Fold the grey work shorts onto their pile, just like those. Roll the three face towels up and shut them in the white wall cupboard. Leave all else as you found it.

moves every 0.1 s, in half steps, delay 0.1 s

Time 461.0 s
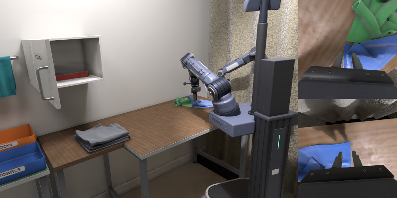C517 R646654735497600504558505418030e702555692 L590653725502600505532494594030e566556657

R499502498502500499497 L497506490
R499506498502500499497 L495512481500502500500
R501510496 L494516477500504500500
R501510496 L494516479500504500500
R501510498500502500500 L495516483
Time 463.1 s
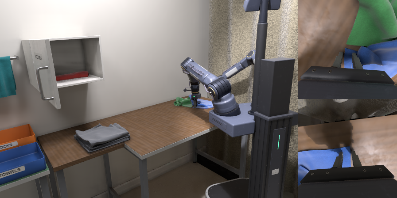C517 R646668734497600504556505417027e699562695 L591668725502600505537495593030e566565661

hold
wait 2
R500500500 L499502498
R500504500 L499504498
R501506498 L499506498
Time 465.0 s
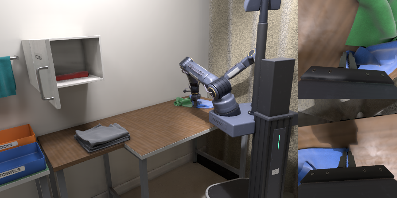C517 R646669735491599513556515418005e700559694 L591669725505599513536486592006e564564659

R503506495498500499490
hold
R503504497
hold
L501504496
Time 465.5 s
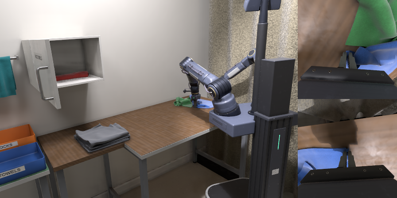C517 R646669735492599512556514418004e700560695 L591669725505599513536486592006e564564659

R503506495
hold
L501506496
hold
R503504495
hold
R503506497
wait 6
R503504497
hold
hold
R501506498
hold
hold
R503504497
hold
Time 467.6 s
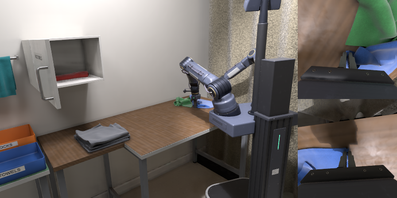C517 R646669735492599512556514418004e700560694 L591669725505599513536486592006e564564659

hold
R501506498
hold
hold
R503504497
hold
hold
R501506498
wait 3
R503504497
hold
hold
R501506498
hold
hold
R503504497
hold
hold
R501506498
hold
hold
R501504498
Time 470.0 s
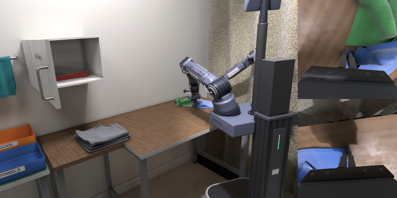C517 R646669734492599512556514418004e700560694 L591669725505599513536486592006e564564659

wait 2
R503502497 L500502494
R503500497 L501500496498498501500
L501500496
R501498496500502500500 L501498496500500500490
R501492496 L499492496500498500500
R501486496500504500500 L499486496500496500500
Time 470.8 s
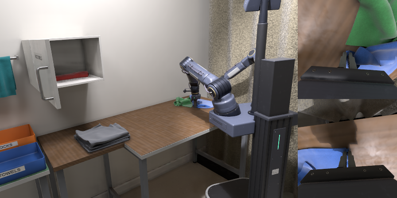C517 R646668734492599512555514418004e701559694 L591669725505599513535486592006e564563659

R499482498500506500500 L499482496500496500500
R499482498 L501480496500496500500
R501480498500504500500 L501480496500494500500
R501480498500506500500 L501480498500494500500
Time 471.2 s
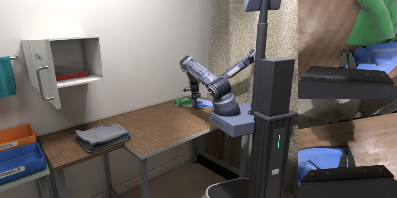C517 R646665734492599512553514416004e701556693 L591665724505599513532487594005e564560658

R501480498500506500500 L499480496500496500500
R501484498500504500500 L501482496500496500500
R501488498 L501488496
hold
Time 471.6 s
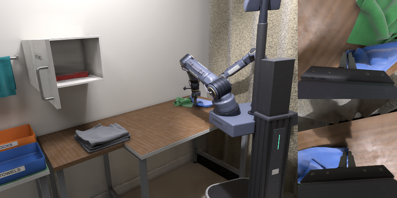C517 R646662734493599512550514415004e701554692 L591662724504599513529487595005e564558657

hold
R499500498
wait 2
R503472495499506498500 L498470492498490501500
R504444491497512497500 L496442485496482501500
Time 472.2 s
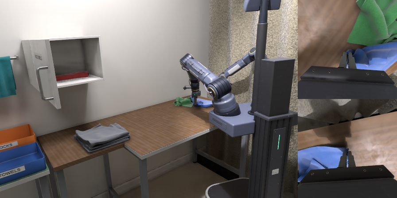C517 R646661734493599512550514414004e701553691 L591661724504599513529487595005e564556656

R503426489497514497500 L497424482496478501500
R504428491496514499500 L497430482496478499500
R501430496496514499500 L496430486496478501500
R501430498495514497500 L497430488494478502500
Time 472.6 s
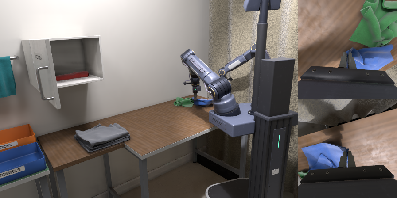C517 R647647732495599510542511410004e703545686 L590647721502599511514489598004e566547651

R499426498495512497500 L495426491494476502500
R499428498496510499500 L496428493496476499500
R499428502496508499500 L494428493496474499500
R499428504496508499500 L495428495496474499500
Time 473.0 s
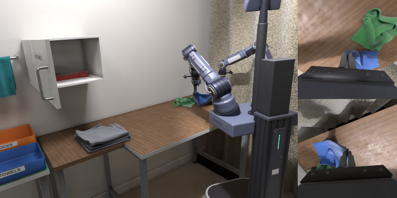C517 R647632732497600507534508406004e704539682 L589632719500600507497493600004e568540646

R498430507496508499500 L495430497496474499500
R496428509498508499500 L495428497496474499500
R497428511497506497500 L497428497496476499500
R497428511498506499500 L498428499496480501500
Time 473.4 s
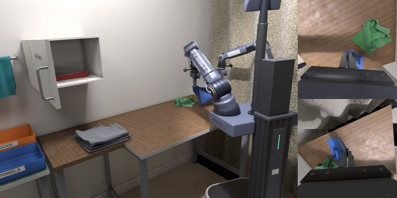C517 R646617734499600505529505405004e702536680 L588617719500600504479496598004e570535643

R495432512498504499500 L494432502496488501500
R493430514498500499500 L493430506498494501500
R492432517 L490432509498496499500
R493432519498498499500 L491432513
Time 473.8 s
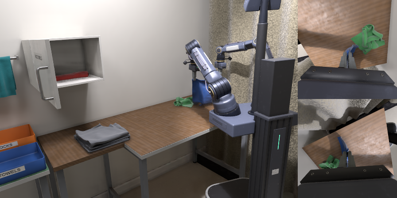C517 R645603737500600503528503404004e699536679 L587603720499600502471497596004e572533642

R491430521 L490432517498498499500
R491434521498498499500 L488434518
R490432523 L485432521498498501500
R490440523498498499500 L485438521498496501500
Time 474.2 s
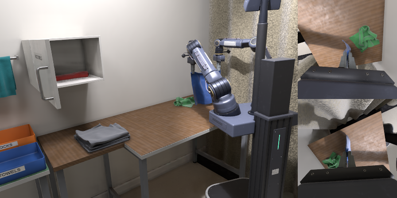C517 R643589742500600501530501405004e691538681 L584589724500600501470499595004e576535646

R493460514 L491462513
L497486503
L501498496500500500500
L501498496
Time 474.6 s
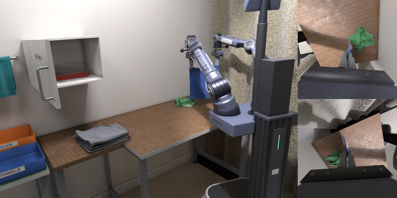C517 R642582745501600501530500405004e686540682 L582583726500600500469500595004e578537649

hold
hold
hold
R501500498 L499500498
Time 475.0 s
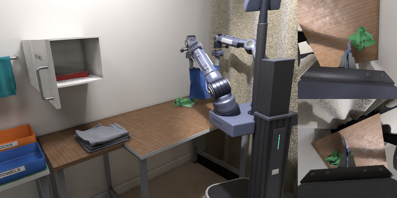C517 R642583745501600501530500405004e687540682 L582583726500600500469500595004e578537649

hold
hold
R501500496
hold
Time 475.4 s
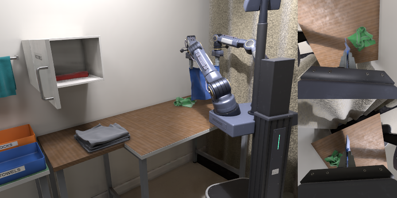C517 R642583745501600501530500405004e687540682 L582583727500600500469500595004e578537649

hold
hold
hold
hold
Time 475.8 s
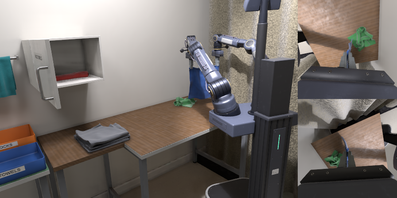C517 R642583745501600501530500405004e687540682 L582583727500600500469500595004e578537649

hold
hold
hold
hold
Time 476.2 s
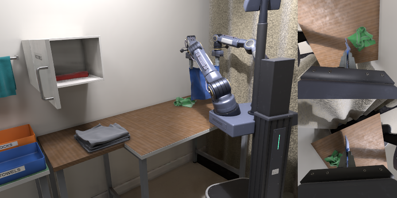C517 R642583745501600501530500405004e687540682 L582583727500600500469500595004e578537649

hold
hold
hold
hold
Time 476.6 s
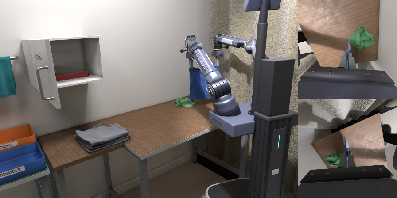C517 R642583745501600501530500405004e687540682 L582583727500600500469500595004e578537649

hold
hold
hold
hold
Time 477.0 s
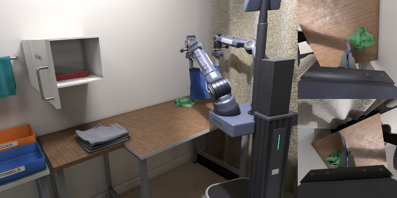C517 R642583745501600501530500405004e687540682 L582583727500600500469500595004e578537649

hold
hold
hold
hold
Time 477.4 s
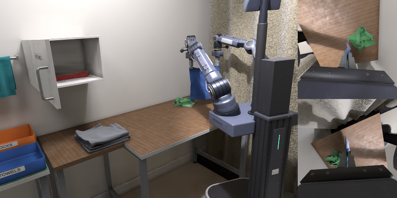C517 R642583745501600501530500405004e687540682 L582583727500600500469500595004e578537649

hold
hold
hold
hold
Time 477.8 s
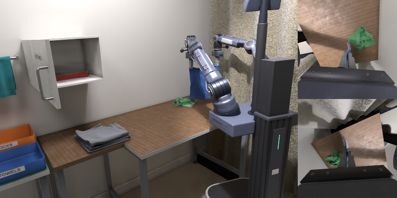C517 R642583745501600501530500405004e687540682 L582583727500600500469500595004e578537649

hold
hold
hold
hold
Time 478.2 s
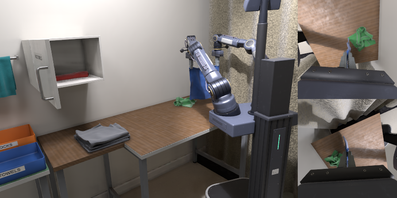C517 R642583745501600501530500405004e687540682 L582583727500600500469500595004e578537649

hold
hold
hold
hold
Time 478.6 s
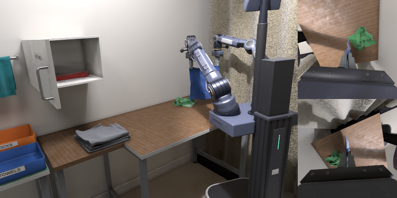C517 R642583745501600501530500405004e687540682 L582583727500600500469500595004e578537649

hold
hold
hold
hold
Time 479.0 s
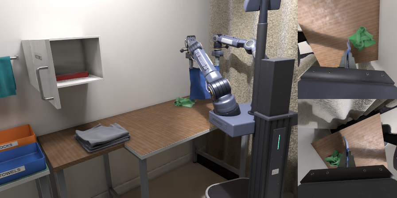C517 R642583745501600501530500405004e687540682 L582583727500600500469500595004e578537649

hold
hold
B499503502
B496511506
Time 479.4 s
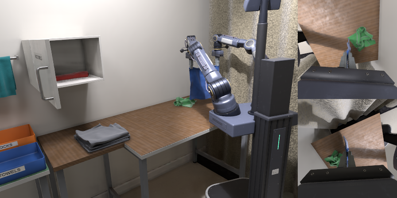C517 R642583745500600501531500405004e686540682 L582583726500600500469500595004e578537649

B492523512
B488534519
B485543525
B481551529
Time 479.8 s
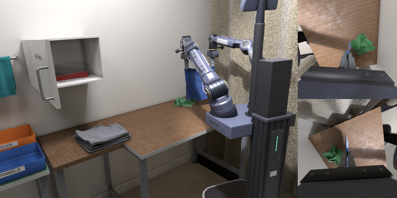C517 R623583736500600501535500406004e671540676 L564583715500600500464500593004e564537637

B479557532
B477562535
B476564537
B475566538
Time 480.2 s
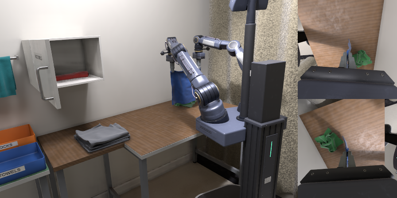C517 R587583717500600501544500410004e641540661 L531583689500600500455500589004e539537612

B476566538
B478561535
B479557532
B482550529
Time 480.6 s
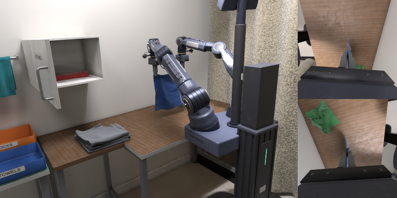C517 R552583692501600501553500415004e612540643 L499583659500600500446500584004e515537584

B484543525
B488533519
B492522512
B496512507
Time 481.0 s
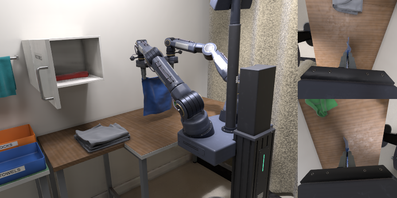C517 R534583677501600501558500418004e596540631 L483583641500600500442500581004e503537566

hold
hold
hold
hold
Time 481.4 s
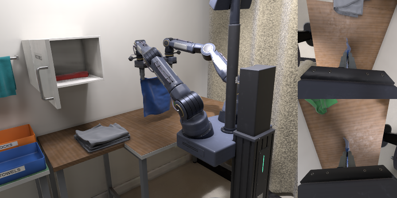C517 R534583676500600501558500419004e595540630 L482583640500600500441500581004e502537565

R501498496
hold
hold
hold
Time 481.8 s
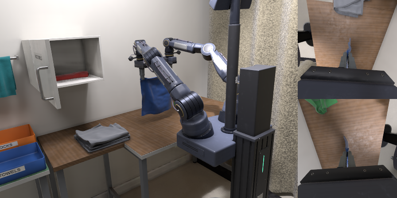C517 R533583676500600501558500419004e595540630 L482583640500600500441500581004e502537565

hold
hold
hold
hold
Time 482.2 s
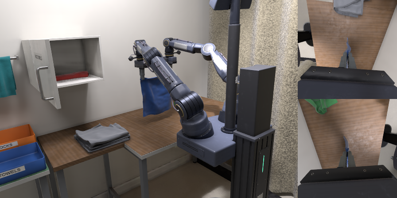C517 R533583676500600501558500419004e595540630 L482583640500600500441500581004e502537565

hold
hold
hold
hold
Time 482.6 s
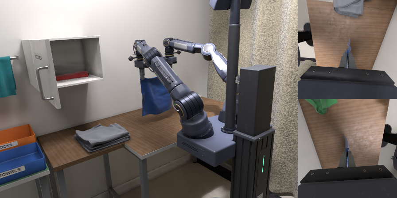C517 R533583676500600501558500419004e595540630 L482583640500600500441500581004e502537565

hold
hold
hold
hold
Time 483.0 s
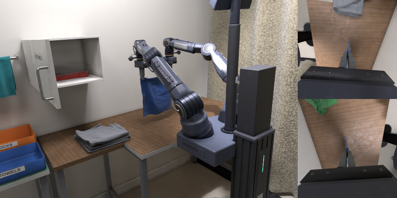C517 R533583676500600501558500419004e595540630 L482583640500600500441500581004e502537565

hold
hold
hold
hold
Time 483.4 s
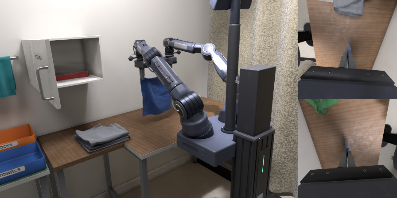C517 R533583676500600501558500419004e595540630 L482583640500600500441500581004e502537565

hold
hold
hold
hold
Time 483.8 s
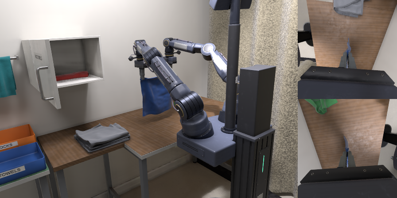C517 R533583676500600501558500419004e595540630 L482583640500600500441500581004e502537565

hold
R500502500 L500502500
R491518513 L491520511
R480538524 L481538520
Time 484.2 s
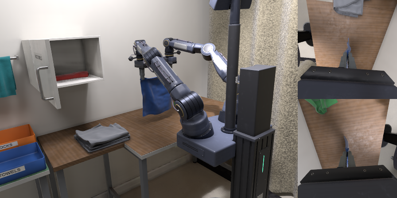C517 R533584677500600501558500419004e594542631 L482584641500600500441500581004e502539566

R476548527 L477550523
R481548522500498500500 L480548518
R491542511501498502500 L490544509
R499542502 L498542501
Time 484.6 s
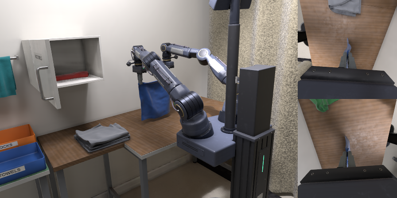C517 R528594682500600500559500419004e589549633 L477594645500600500441500581004e500544570

R507540494 L506540490
R510540485 L510540485
R517538477 L515538477
R521538471 L521538471
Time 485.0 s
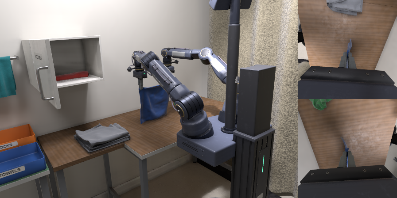C517 R530603680500600500559500419004e595546635 L479603643500600500441500581004e498542566

R526536466 L525536464
R529536461 L529536461
R530536459500498500500 L530536457
R532536456 L532536456
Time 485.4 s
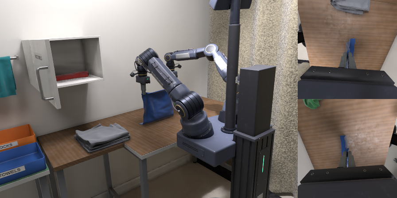C517 R536611673500600501559500419004e604541634 L485611636500600500441500581004e497537559

R534536456 L533536454500498500500
R534536456 L533536454
R532536456 L531536454
R530534459 L530534459
